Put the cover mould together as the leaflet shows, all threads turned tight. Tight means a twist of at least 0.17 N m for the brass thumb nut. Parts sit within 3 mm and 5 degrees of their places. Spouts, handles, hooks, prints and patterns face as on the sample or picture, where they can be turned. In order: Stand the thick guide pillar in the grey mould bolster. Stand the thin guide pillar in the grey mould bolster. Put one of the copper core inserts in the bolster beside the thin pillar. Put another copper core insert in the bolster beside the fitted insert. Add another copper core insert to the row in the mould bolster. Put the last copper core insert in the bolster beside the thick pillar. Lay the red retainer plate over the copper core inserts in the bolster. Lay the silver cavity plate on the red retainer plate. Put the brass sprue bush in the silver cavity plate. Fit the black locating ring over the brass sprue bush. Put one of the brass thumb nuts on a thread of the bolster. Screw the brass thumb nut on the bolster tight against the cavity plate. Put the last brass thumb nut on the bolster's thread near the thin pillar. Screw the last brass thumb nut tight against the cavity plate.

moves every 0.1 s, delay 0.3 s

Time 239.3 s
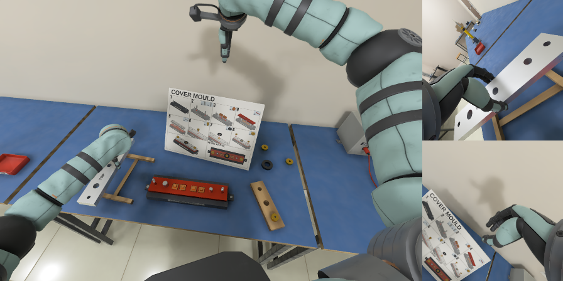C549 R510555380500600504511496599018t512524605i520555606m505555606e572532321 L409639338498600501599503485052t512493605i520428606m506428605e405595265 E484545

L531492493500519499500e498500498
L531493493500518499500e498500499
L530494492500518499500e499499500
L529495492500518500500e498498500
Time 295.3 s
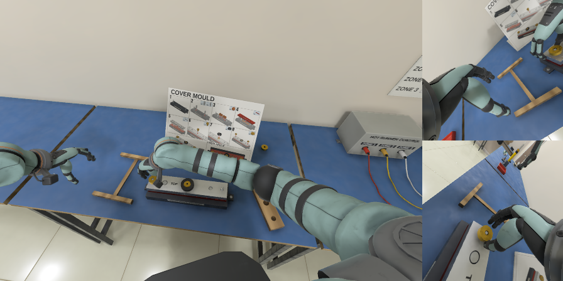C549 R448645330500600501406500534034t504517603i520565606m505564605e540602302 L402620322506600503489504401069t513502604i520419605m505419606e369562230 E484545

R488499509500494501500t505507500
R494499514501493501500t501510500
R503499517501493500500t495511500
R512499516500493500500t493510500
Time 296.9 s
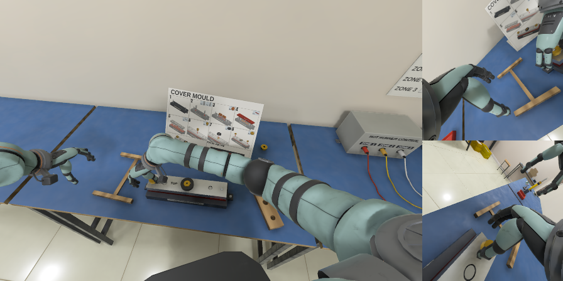C549 R441645325501600500400501491056t511495604i520565606m505564605e533598305 L401620322506600503489504401069t513502604i520419605m505419606e369562231 E484545

R514499514501493500500t488516501
R518499510501492501500t482515501
R519500503500491500500t479511501
R517501495500492500500t476507501
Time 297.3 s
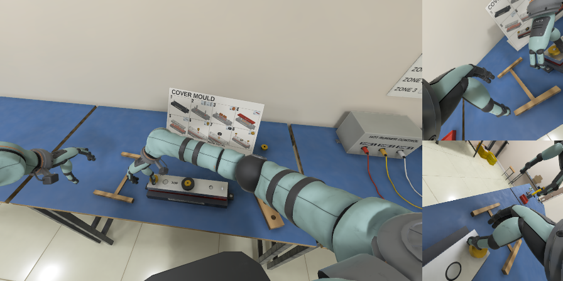C549 R441645330501600500402501482045t536506603i520565606m505564605e528594306 L401620323506600503489504401069t513502604i520419605m505419606e369563232 E484545

R508500488500492500500t479507500
R499500483500492500500t482507498
R491499484500493500500t484507497
R487499488500493500500t488510497
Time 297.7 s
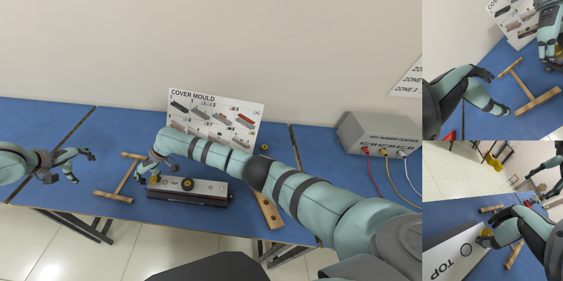C549 R447645328500600500404500471037t519515604i520565606m505564605e534596306 L401621323506600503489504401069t513502604i520419605m505419606e369563231 E484545

R493499490500492501500t489513497
R504499493500492501500t489513497
R515499505500493500500t492509498
R521498516500493500500t496504499
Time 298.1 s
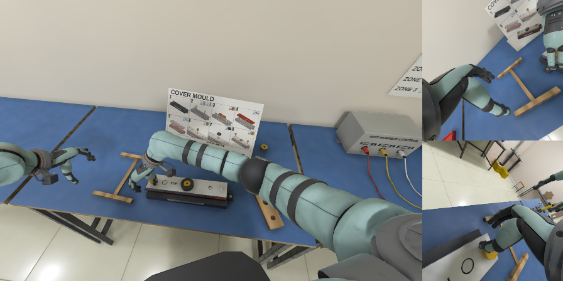C549 R444645322501600500408501461039t511513604i520565606m505564605e531597305 L401620322506600503489504401069t513502604i520419605m505419606e369563231 E484545

R515498522500493500500t496496501
R505498524500493500500t493487503
R500499517t488485502
Rt489491500
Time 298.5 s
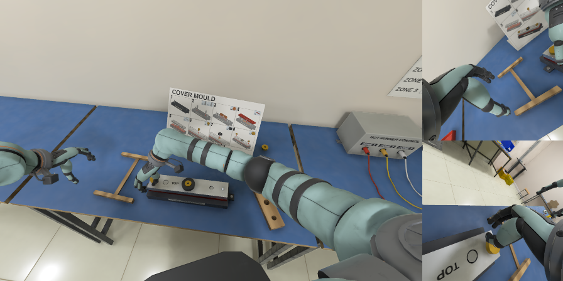C549 R450645324500600500413500451020t513531601i520565606m505564605e534597306 L402621323506600503489504401069t513502604i520419605m505419606e370563231 E484545

Rt499494500
R502498498t506498501
Rt508500501
hold
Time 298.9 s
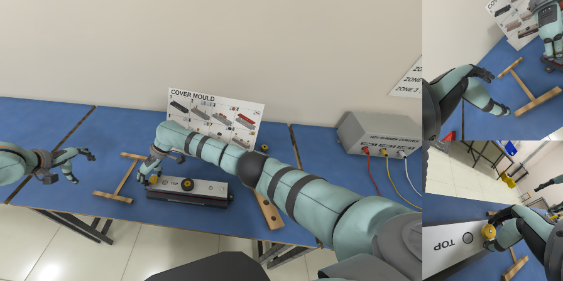C549 R449645328500600499415500447036t504515604i520565606m505564605e530593306 L401621322506600503489503401069t513502604i520419605m505419606e370563230 E484545

R503498499
R503498499t502500500
hold
hold
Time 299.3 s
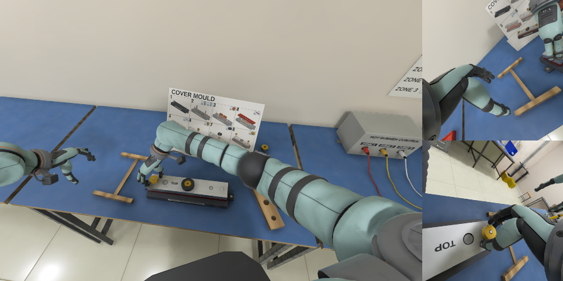C549 R450645328500600500415500447038t511514605i520565606m505564605e530593307 L402620322506600503489504401069t513502604i520419605m505419606e369562231 E484545

hold
R499498489
R495499479501500500500
R490499481
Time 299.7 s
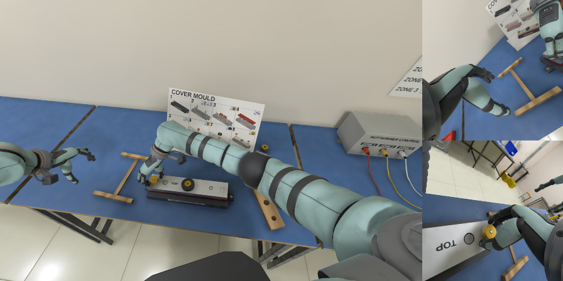C549 R450645328500600500415500447038t513514605i520565606m505564605e531593306 L402621322506600503489504401069t513502604i520419605m505419606e370562230 E484545

R486498488t500501500
R484498497
R483498506t497504500
R485498515t493505499
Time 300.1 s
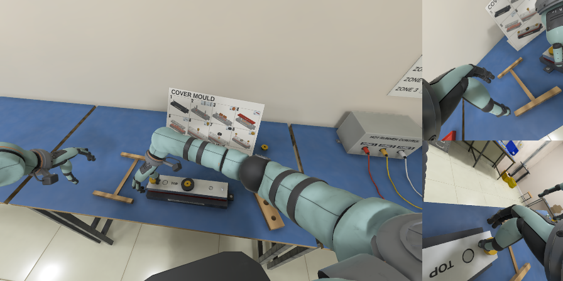C549 R447645322500600501415501447039t514512605i520565606m505564605e531595305 L402620322506600503489504401069t513502604i520419605m505419606e369562230 E484545

R492499523t490502500e472474499
R508499523t489496500e492483506
R522499517t492493500e515499510
R528498503t496494500
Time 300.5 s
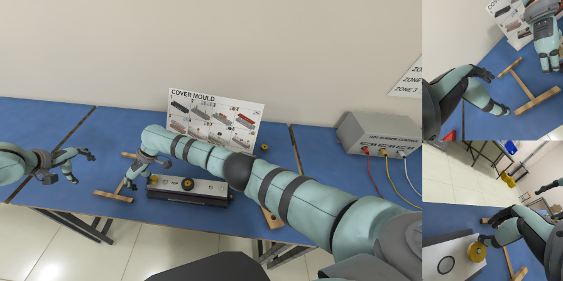C549 R439645326500600500415500447031t518521604i520565606m505564605e521590304 L401620323506600503489504401069t513502604i520419605m505419606e370563231 E484545

R527497491t501497500
R517498490t504499501
hold
Rt502500500
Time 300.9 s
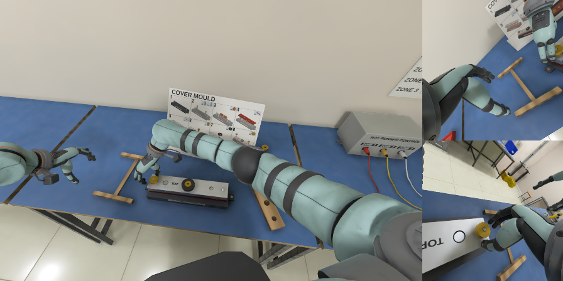C549 R448645329500600501415501447037t509515604i520565606m505564605e526589307 L402621322506600503489503401069t513502604i520419605m505419606e370563230 E484545

hold
R501498499
hold
hold
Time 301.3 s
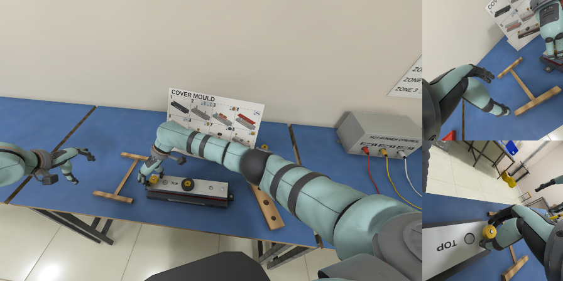C549 R450645328500600501415501447037t512514605i520565606m505564605e532592308 L401621322506600503489504401069t513502604i520419605m505419606e370563231 E484545

R501498499
R500498500t500505500i500494500m500495500
hold
Ri500494500m500495500
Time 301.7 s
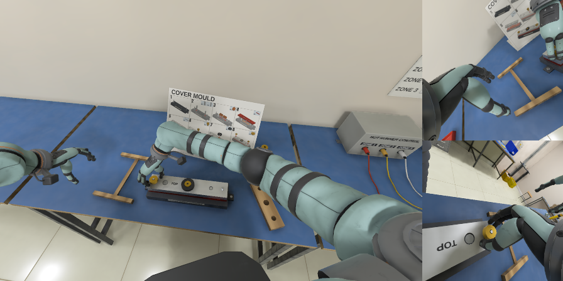C549 R450645328500600501415501447037t512514604i520565606m505564605e532592308 L402621322506600503489504401069t513502604i520419605m505419606e369563230 E484545

R502498499t500504500i500493500m500495500
Rt500504500i500493500m500499500
Rt501500500i500497499m500499499
Rt501504499i499496498m500496498
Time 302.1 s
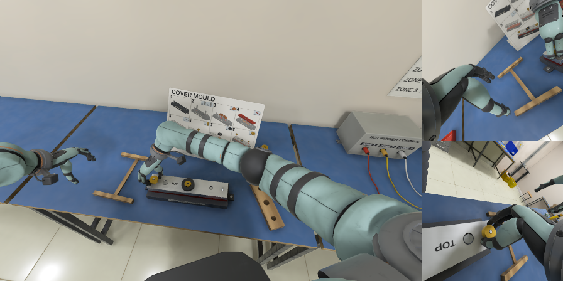C549 R450645328500600500415501447028t512518604i520559606m505560606e531592308 L402621322506600503489504401069t513502604i520419605m505419606e370563230 E484545

Rt501510498i499494498m500493498
Rt501513497i499492498m500492498
hold
R502498499500503501500t501513497i499492498
R502498499500510501500
R502498499500515500500
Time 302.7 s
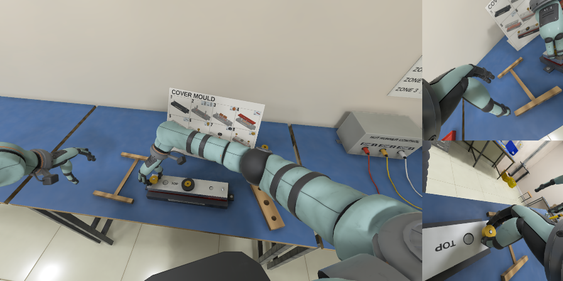C549 R450645328500600501415501447024t512521604i520557606m505558605e532592308 L402621322506600503489504401069t513502604i520419605m505419606e370563231 E484545

R501498499500517500500t502512497m500492497
R501498500500517500500
R502498500500517500500
R502498500500517500500t503510498m499493498
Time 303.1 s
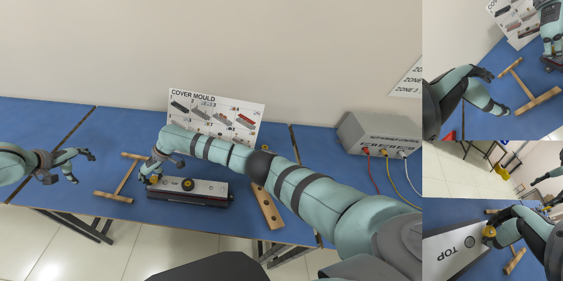C549 R450645328500600501408500462024t511521604i521556605m506559606e535594308 L402621322506600503489504401069t513502604i520419605m505419606e370563231 E484545

R502498500500516500500t503511497m499492497
R502498500500516501500t503512497m499491497
R502498501500517501500t504512497
R502498501500514500500i498492498
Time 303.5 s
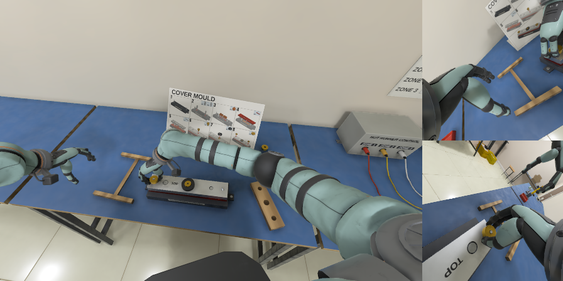C549 R450645328500600500401500486024t511521604i521556605m506559605e541596308 L402621322506600503489504401069t513502604i520419605m505419606e370563231 E484545

hold
Rt507511497
hold
Rt508512497
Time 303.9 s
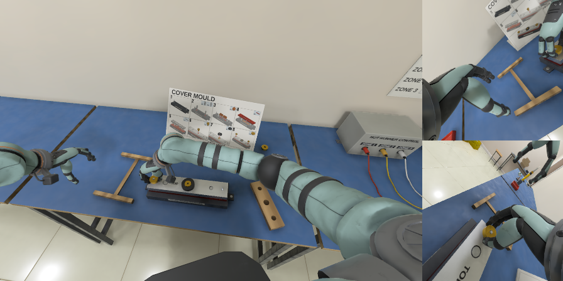C549 R450645328500600500400500507023t509522604i521555605m506559606e543598308 L402621322506600503489504401069t513502604i520419605m505419606e370563231 E484545

R502498501t502506499i499496499m500495499
Rt496500500i500499500m501501500
Rt495499500i500500499m501502500
Rt496499500i500501500m500502500
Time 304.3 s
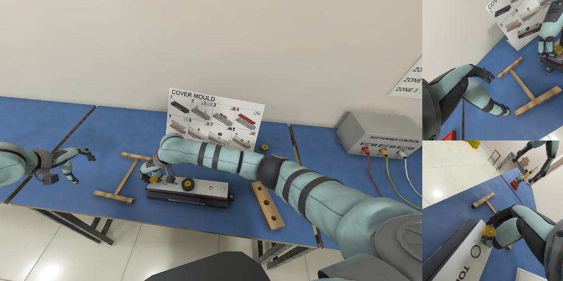C549 R450645328500600500400500507023t514521604i521556606m505559605e544598308 L402621322506600503489504401069t513502604i520419605m505419606e370563231 E484545

Rt497498500i500501500m500502500
Rt498497500i500501500m500503500
Rt501495500i499507500m500505500
Rt502496500i499507499m500502500
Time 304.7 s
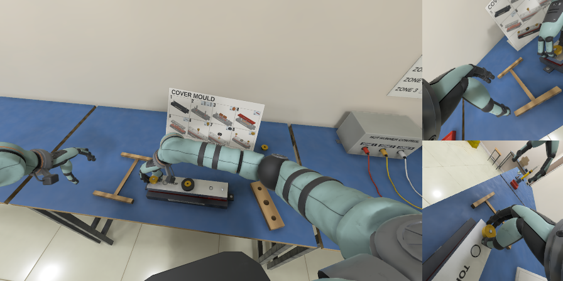C549 R450645328500600500400500508028t510520604i522559606m506561606e543598308 L402621322506600503489504401069t513502604i520419605m505419606e369563231 E484545

Rt503497500i498505499
Rt502499500i499501499
R501499499500491500500i499499500m499499499
R501499499500474500500
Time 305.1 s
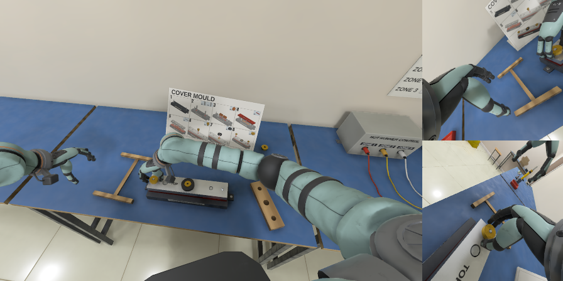C549 R450645328500600500400500508037t511515604i521565605m506565606e543598308 L402621322506600503489504401069t513502604i520419605m505419606e369563231 E484545

R502498499500462500500
R501498499500459500500
R500498499500468501500
R501497499500485501500
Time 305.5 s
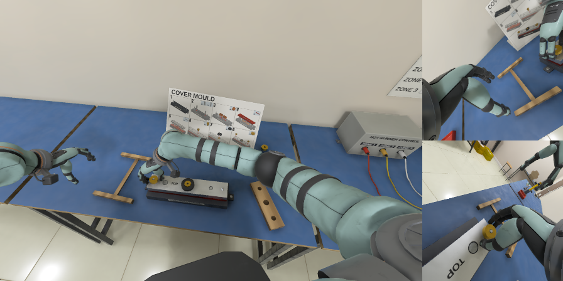C549 R450645328501600500402501481037t512515604i520565605m505564605e541596309 L401621322506600503489504401069t513502604i520419605m505419606e369563231 E484545

hold
hold
hold
Rt501503500i500498500m500498500
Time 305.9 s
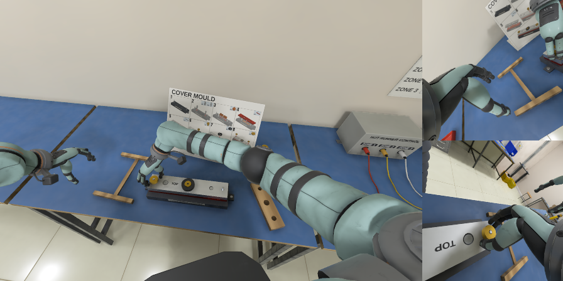C549 R450645328500600500415500447037t512515604i520564605m505564605e532591309 L402621322506600503489504401069t513502604i520419605m505419606e370563230 E484545

Rt501505500i500496500m500496500
Ri500496500
Rt500504500i500496500m500496500
Rt500504500i500496500m500496500
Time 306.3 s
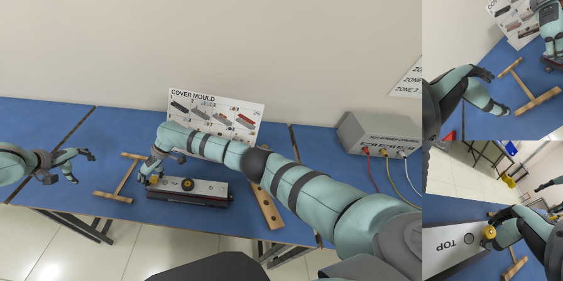C549 R450645328500600500415500447035t512516604i520563605m505563605e532591309 L402621322506600503489504401069t513502604i520419605m505419606e369563230 E484545

Rt500501500i500496500m500501500
Rt500498500i500496500m500501500
Rt501510498i500496499m500495499
Rt502521494i499491498m500489497
Rt501519495i499492498m500491497
R501498499500501500500t501518495i499491498m500491497
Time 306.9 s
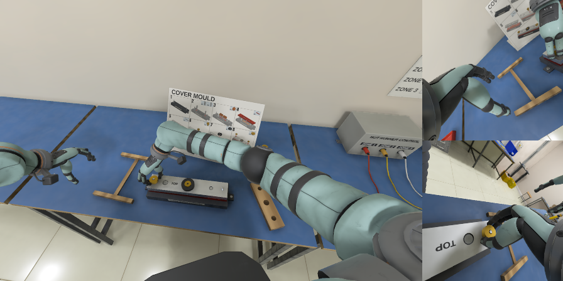C549 R450645328500600500415500447025t513520604i520557605m505559605e532591309 L402621322506600503489504401069t513502604i520419605m505419606e370563231 E484545

R501498499500507500500t501519494i499491497m500490496
R501498499500513500500t501521493i499489497m500488496
R501499499500516500500
R501499500500517500500
R501498500500517500500t504524492m499487496
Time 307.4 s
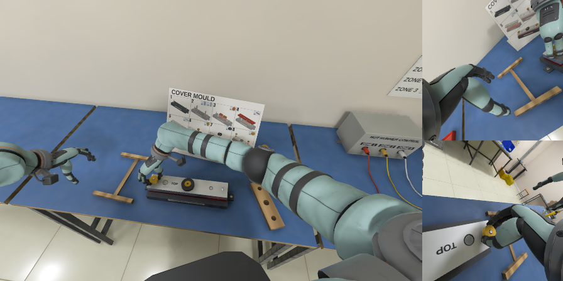C549 R450645328500600500413500451023t513522604i520557605m505559605e533592309 L402621322506600503489504401069t513502604i520419605m505419606e369563231 E484545

R501498500500517500500t506527490i497489496m499485494
R501499501501517500500t508529488i497487496m498483493
R501499502501517501500t510529488i497488496
R501498502500518501500t511529488
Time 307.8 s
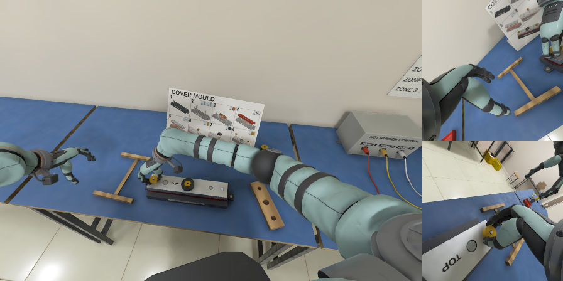C549 R450645328500600500403500477022t508522604i521555605m506559605e539594310 L401621322506600503489504401069t513502604i520419605m505419606e369563231 E484545

R501499502500518500500t513529488
R501499503500518500500
R501498502500518500500t516529488m499482493
R502498502501518500500
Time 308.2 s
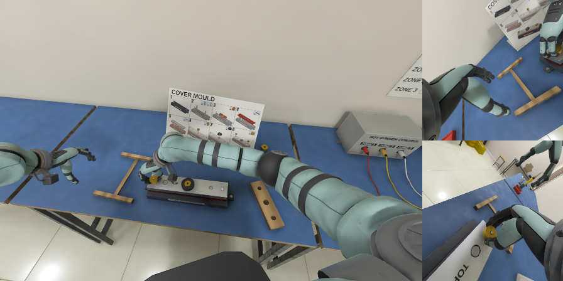C549 R450645328500600500400500503021t505523603i521554605m506560605e543596310 L401621323506600503489504401069t513502604i520419605m505419606e369563231 E484545

R502499502501518500500t518529488i496488496
R502499502500516499500
R502499502500514499500t519530487
R502499502501513500500
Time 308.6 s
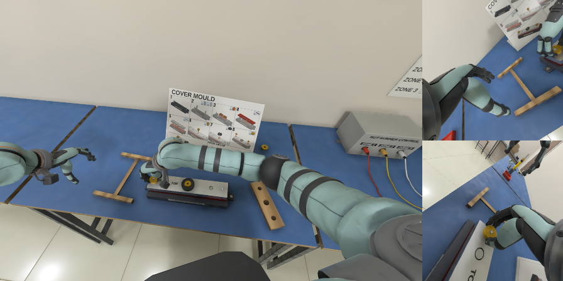C549 R450645328499600500404499528020t504523603i522554605m506559605e545598308 L402621322506600503489504401069t513502604i520419605m505419606e370563231 E484545

R502499502501512500500t521530487m498482492
R503499502500512499500
R502499501500513499500i497485494
R501499499500512500500t509529487m500485494
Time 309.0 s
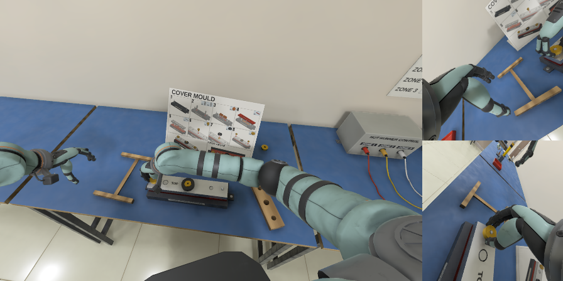C549 R450645328499600500411499545021t505523603i521554605m506559605e544601306 L402621322506600503489504401069t513502604i520419605m505419606e370563231 E484545

R501498498500512500500t505529488i497482494m501487495
R501498498500512500500
R501499499501511500500
hold
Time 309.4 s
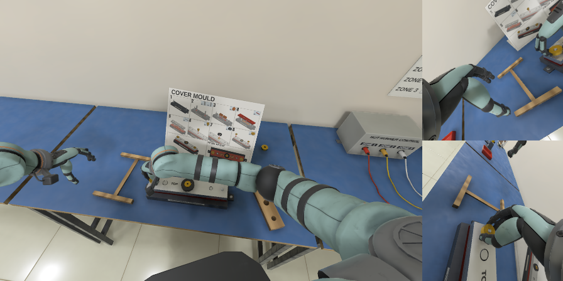C549 R450645328500600500420500560021t519523604i521557605m504557604e542603303 L402621322506600503489504401069t513502604i520419605m505419606e369563230 E484545

hold
R502499499t506529487i497484494m500485493
hold
R502498499500502500500
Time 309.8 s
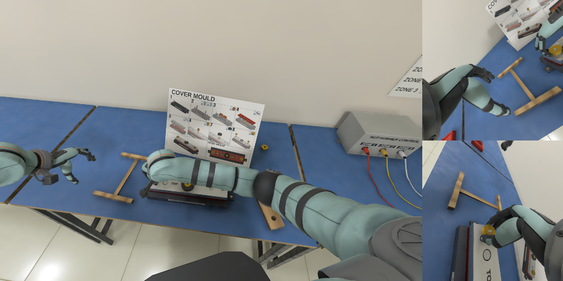C549 R450645328500600501427499568022t516522604i520557605m505558605e541605301 L402621322506600503489504401069t513502604i520419605m505419606e369563231 E484545

R502498499500507500500
R501499499500512500500t505529488
R501499499500514500500
R502498500500513500500
R502498500500512500500
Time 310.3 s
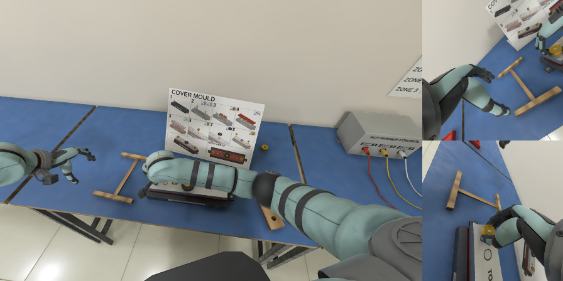C549 R450645328500600500432500573022t516522604i520557605m505558605e540605300 L402621322506600503489504401069t513502604i520419605m505419606e370563230 E484545

R502499500500512500500
R502499500501512500500
R503498500501511499500
R503498500500511499500
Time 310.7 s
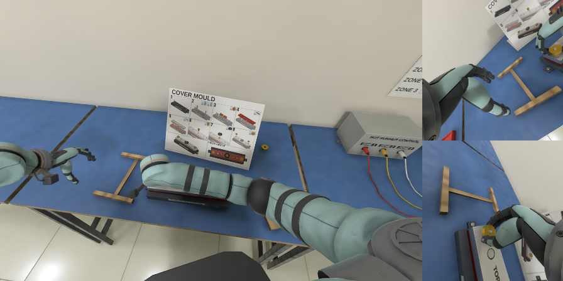C549 R450645328500600500446500584022t512522604i520556605m506559605e537608296 L402621322506600503489504401069t513502604i520419605m505419606e370563231 E484545

R503499501500512500500
R503499501500512500500t511529487i497485495m498483493e491499496
R503498501501512500500e492497500
R504498501501508500500
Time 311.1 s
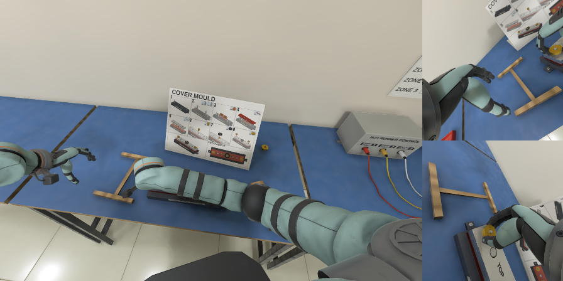C549 R450645328500600500460500592022t511522604i520556605m506559605e533609293 L402621322506600503489504401069t513502604i520419605m505419606e370563231 E484545

hold
R505498501
Rt505527489
Rt504521492i498490497m500486495
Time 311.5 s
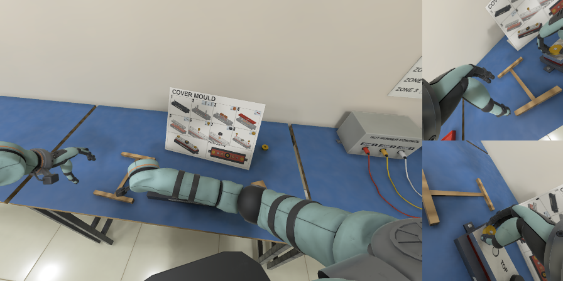C549 R449645328500600500471500596020t516524604i520555605m504559605e531609292 L402621322506600503489504401069t513502604i520419605m505419606e370563231 E484545

Rt501507498i499497499m500495498
Rt500499500i500501500m500501500
Rt500499500i500501500
Rt500499500i499502500m500502500
Rt500499500i499502500m500502500
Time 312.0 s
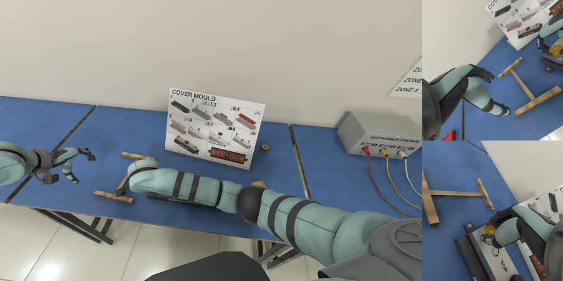C549 R450645328500600500472499596022t516523604i521556605m505560605e531609292 L402621322506600503489504401069t513502604i520419605m505419606e370563231 E484545

Rt499494500i499504500m500505500
Rt497492500i499506500m500504500
Rt496493500i499506500m501501500
Rt497497500i500502500
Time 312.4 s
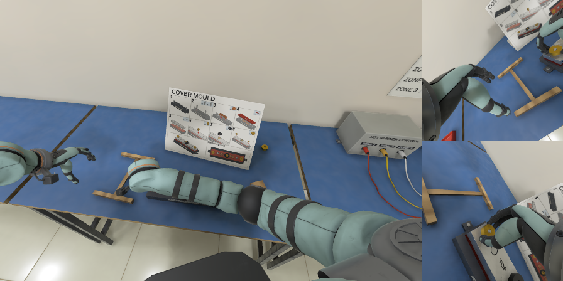C549 R450645328500600501473499596028t517520604i520559605m504562605e530609291 L402620322506600503489504401069t513502604i520419605m505419606e370563231 E484545

R501499499500498500500t498500500
R501499499500485500500
R501498499500472500500
R502498500500467500500e524487525
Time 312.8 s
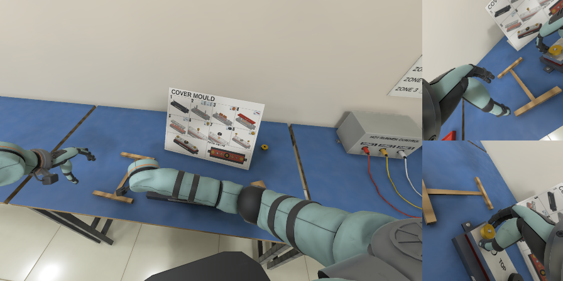C549 R450645328500600501473499596039t514513604i520565605m505564605e530609291 L402620322506600503489504401069t513502604i520419605m505419606e369562231 E484545

R502498500499469500500
R501498499499481501500
R501498499500493501500
hold
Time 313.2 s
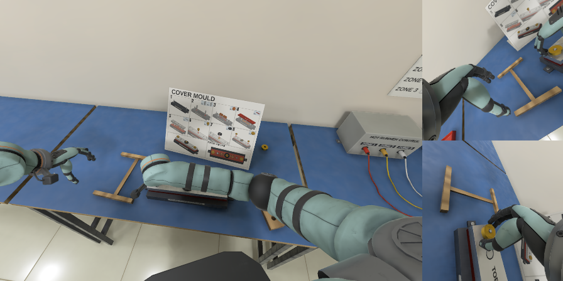C549 R450645329501600501437500577037t513514604i520564605m505564605e537606299 L402620322506600503489504401069t513502604i520419605m505419606e369563231 E484545

hold
Rt500503500i500498500m500497500
Rt500505500i500495500m500495500
Rm500495500
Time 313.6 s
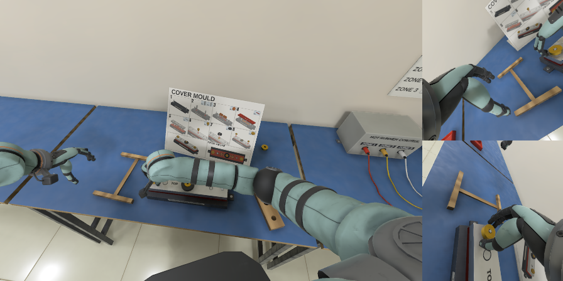C549 R450645328500600501428499570037t513514604i520564605m505564605e541604302 L402621322506600503489504401069t513502604i520419605m505419606e370563231 E484545

Rt500504500i500495500m500495500
Rt500504500i500496500m500499500
Ri500501500
Rt500504500i499498500m500496499
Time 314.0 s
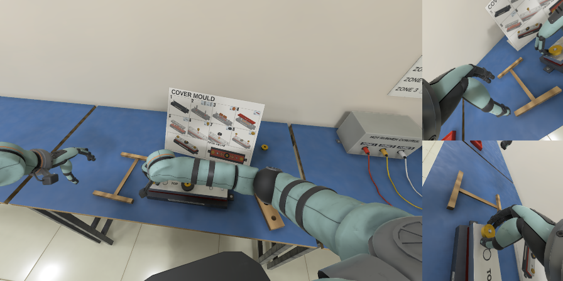C549 R450645328500600501428499570030t513518604i520560605m505560605e541604302 L402621322506600503489504401069t513502604i520419605m505419606e369563231 E484545

Rt501515496i499492498m500490497
Rt502525491i498485496m499485494
Rt503528489i498484495m499484493
R501498499500501500500t503529488i498484495m499483493
R501498499500506500500t502525491i498485496m500485495
R501498500500511500500t501520494i499488497m500487496
R502498500500512500500i499489497
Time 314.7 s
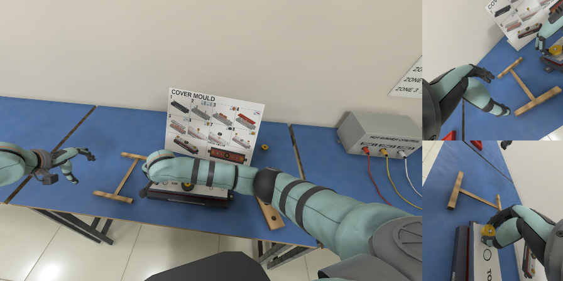C549 R450645328500600501428500570023t513522604i520558605m505558605e541604302 L402621322506600503489504401069t513502604i520419605m505419606e370563231 E484545

R502498499500511500500t503523492i498488497m499486495
R502499499500511500500t504526490i498487496m499484493
R502499500500511500500t506529488i497486495m498482492
R502498500500511500500
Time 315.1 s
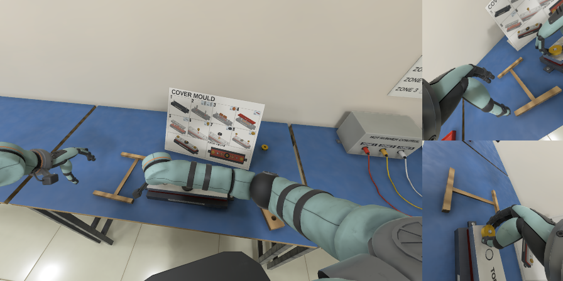C549 R450645328500600500440500580023t511521604i521557605m506558606e539605299 L402621322506600503489504401069t513502604i520419605m505419606e370563231 E484545

R502498499501511500500m499483493
R502498500501511500500t509528489
R503498500500512500500
R503498500500512500500t511529489e490499495
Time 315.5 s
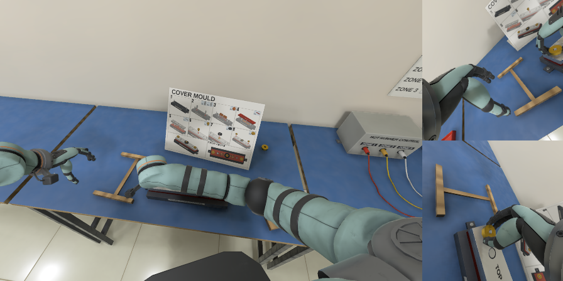C549 R449645328500600500452500587022t509522604i521556605m504558606e535607296 L402621322506600503489504401069t513502604i520419605m505419606e370563231 E484545

R503498500500511500500
R503498500500507500500t513529488
hold
Rt515529488i497487496m498482492
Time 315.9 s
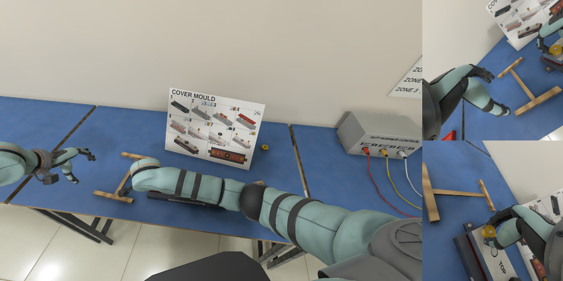C549 R450645328500600500469500595022t506522604i521555605m506558606e532608293 L402621322506600503489504401069t513502604i520419605m505419606e370563231 E484545

hold
Rt512522493i498490497m499486495
Rt504508499i499496499m500495499
Rt499500500i500501500m501500500
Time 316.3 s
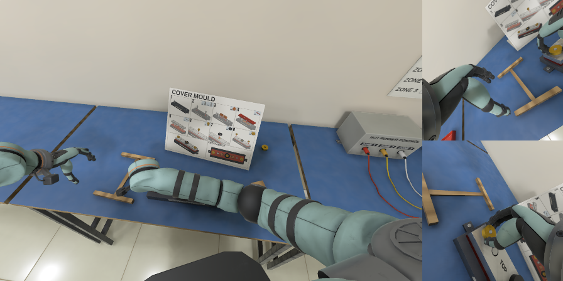C549 R450645328500600500472500596021t506523604i521555605m506558606e531608292 L402621322506600503489504401069t513502604i520419605m505419606e370563231 E484545

Rt500499500m500501500
Rt500498500i499502500m500502500
Rt501498500i499502500m500502500
Rt502494500i499505500m500505500
